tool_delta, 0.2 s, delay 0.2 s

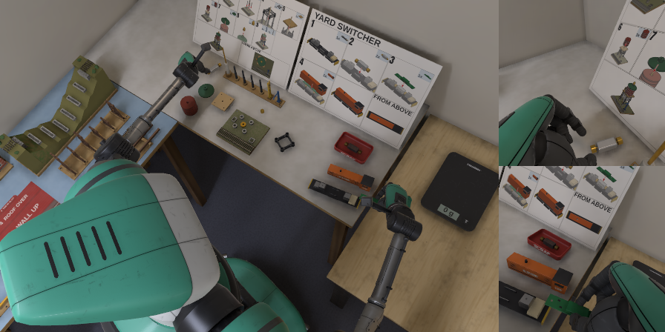R 231 1268 452, -30 94 15, 45 0 89, 3, tips 15 34 124, 16 59 125, 6 46 62, -10 43 56, -22 41 51. L -299 1280 974, 38 87 32, 65 0 -76, 15, tips 15 -26 124, 15 -68 126, 6 -43 74, -10 -40 66, -22 -39 59. Base. Camera 1349, -10 90 41, 99 11 0

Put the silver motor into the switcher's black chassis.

R500500500500500500497t502516494i502486495m500500500r500500500l501500500 L510491557496502506500t500500500i500500500m500500500r500500499l501499499 B500500500
